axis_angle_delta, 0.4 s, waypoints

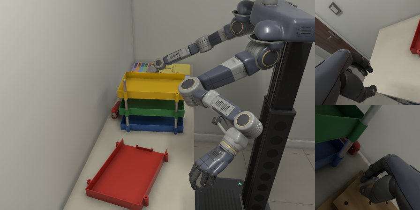R 662 -284 53, 19 7 -98, 91 35 20, 6, tips 16 35 124, 24 54 125, 6 58 125, -9 40 62, -21 40 56. L 304 598 222, 14 10 -99, -81 -57 -17, 28, tips 15 -25 125, 24 -68 126, 7 -69 125, -10 -41 66, -22 -39 60. Base. Camera 383 1202 868, 9 -85 -52, -99 -10 0

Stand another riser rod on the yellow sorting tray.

right position: -0.1 0.2 5.2; rotation: 0.39 -0.78 -0.48 0.1; gripper: 0.0; thumb: 0.1 0.6 -0.2; index: 0.0 -0.3 -0.1; middle: 0.0 -0.4 -0.2; ring: 0.0 0.0 -0.4; little: 0.0 0.1 -0.3
left position: 0.0 0.0 0.0; rotation: -0.18 0.10 0.98 0.4; gripper: 2.7; thumb: 0.0 0.0 0.0; index: 0.0 0.1 0.0; middle: 0.0 0.0 0.0; ring: 0.0 0.0 0.0; little: 0.0 0.0 0.0
base: 0.1 0.0 0.0
